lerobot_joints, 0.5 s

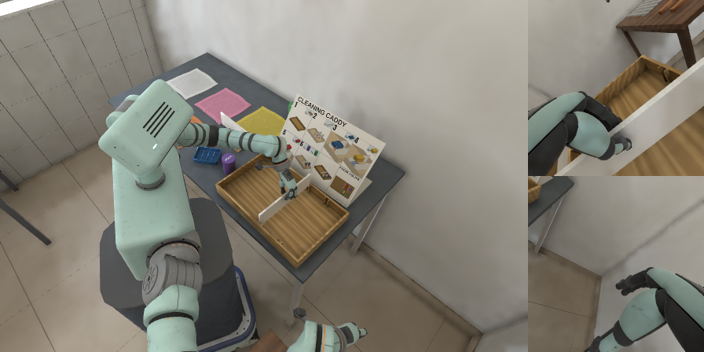R joints -41 93 33 126 81 -53 52, 365 -426 1003, 0 0 -100, 100 0 0, 81, tips 13 -10 103, 18 89 104, 3 90 105. L joints 35 37 -33 108 90 -85 12, 426 85 902, -11 -7 -99, -43 90 -2, 2, tips 13 -30 105, 18 -44 104, 3 -45 104. Torso joints 288. Base. Camera 133 -517 1858, 20 59 -78, 95 -32 0
{"right_j1.pos": -40.8, "right_j2.pos": 93.4, "right_j3.pos": 33.0, "right_j4.pos": 126.3, "right_j5.pos": 81.3, "right_j6.pos": -53.3, "right_j7.pos": 52.5, "right_grip.pos": 100, "right_thumb_x.pos": 12.6, "right_thumb_y.pos": -10.3, "right_thumb_z.pos": 103.3, "right_index_x.pos": 17.8, "right_index_y.pos": 89.0, "right_index_z.pos": 104.3, "right_middle_x.pos": 3.4, "right_middle_y.pos": 89.6, "right_middle_z.pos": 105.3, "left_j1.pos": 35.1, "left_j2.pos": 37.2, "left_j3.pos": -33.3, "left_j4.pos": 107.7, "left_j5.pos": 90.3, "left_j6.pos": -85.1, "left_j7.pos": 12.0, "left_grip.pos": 3, "left_thumb_x.pos": 12.6, "left_thumb_y.pos": -30.1, "left_thumb_z.pos": 104.5, "left_index_x.pos": 18.4, "left_index_y.pos": -44.3, "left_index_z.pos": 104.4, "left_middle_x.pos": 3.1, "left_middle_y.pos": -45.4, "left_middle_z.pos": 104.4, "t1.pos": 287.7, "forward.pos": 0.0, "left.pos": 0.0, "turn_left.pos": 0.0}

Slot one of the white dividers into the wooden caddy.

{"right_j1.pos": -40.8, "right_j2.pos": 93.4, "right_j3.pos": 33.0, "right_j4.pos": 126.3, "right_j5.pos": 81.3, "right_j6.pos": -53.3, "right_j7.pos": 52.5, "right_grip.pos": 100, "right_thumb_x.pos": 12.6, "right_thumb_y.pos": -10.3, "right_thumb_z.pos": 103.3, "right_index_x.pos": 17.8, "right_index_y.pos": 89.0, "right_index_z.pos": 104.3, "right_middle_x.pos": 3.4, "right_middle_y.pos": 89.6, "right_middle_z.pos": 105.3, "left_j1.pos": 34.6, "left_j2.pos": 36.2, "left_j3.pos": -33.7, "left_j4.pos": 103.9, "left_j5.pos": 91.5, "left_j6.pos": -84.1, "left_j7.pos": 9.3, "left_grip.pos": 0, "left_thumb_x.pos": 16.7, "left_thumb_y.pos": -59.5, "left_thumb_z.pos": 90.1, "left_index_x.pos": 16.0, "left_index_y.pos": -27.9, "left_index_z.pos": 95.7, "left_middle_x.pos": 3.5, "left_middle_y.pos": -37.3, "left_middle_z.pos": 100.6, "t1.pos": 287.8, "forward.pos": 0.0, "left.pos": -0.1, "turn_left.pos": 0.0}
